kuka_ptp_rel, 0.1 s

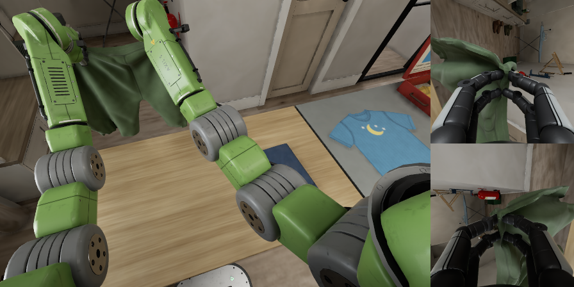R joints -20 52 32 36 131 86 -7, 834 -23 1281, 79 -12 -60, -61 -6 -79, 0, tips 18 -9 144, 18 7 143, -18 7 143, -18 -9 144. L joints 3 44 34 51 149 89 -30, 835 259 1281, 80 12 -59, 60 -6 80, 0, tips 19 10 145, 18 -6 142, -18 -8 143, -18 8 144. Torso joints 809. Base. Camera 108 -17 1647, 57 -15 -81, -25 -97 0

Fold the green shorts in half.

R: PTP_REL {A1 0.09, A2 0.23, A3 -1.95, A4 -0.26, A5 0.40, A6 -2.96, A7 2.10}
L: PTP_REL {A1 -0.09, A2 -0.28, A3 -1.58, A4 -0.09, A5 0.98, A6 -3.36, A7 1.51}
